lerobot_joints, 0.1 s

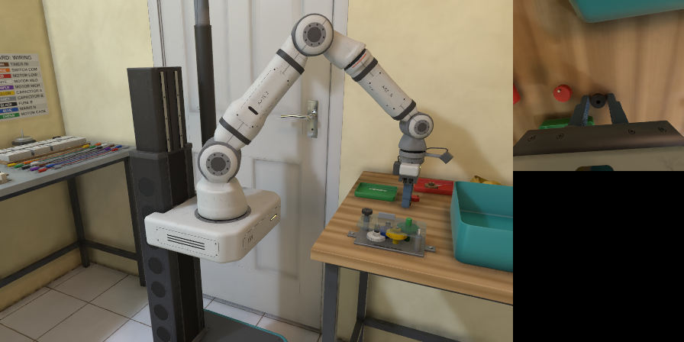R joints -27 33 102 0 46 28, 537 242 836, -1 0 -100, -2 -100 0, 31. Torso joints 405. Base. Camera 594 -821 1236, -44 85 -29, 89 45 -2
{"j1.pos": -26.8, "j2.pos": 32.5, "j3.pos": 102.0, "j4.pos": 0.3, "j5.pos": 46.0, "j6.pos": 27.6, "grip.pos": 29, "t1.pos": 404.7, "forward.pos": 0.0, "left.pos": 0.0, "turn_left.pos": 0.0}

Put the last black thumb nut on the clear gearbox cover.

{"j1.pos": -26.8, "j2.pos": 32.5, "j3.pos": 102.0, "j4.pos": 0.3, "j5.pos": 46.0, "j6.pos": 27.6, "grip.pos": 0, "t1.pos": 404.7, "forward.pos": 0.0, "left.pos": 0.0, "turn_left.pos": 0.0}
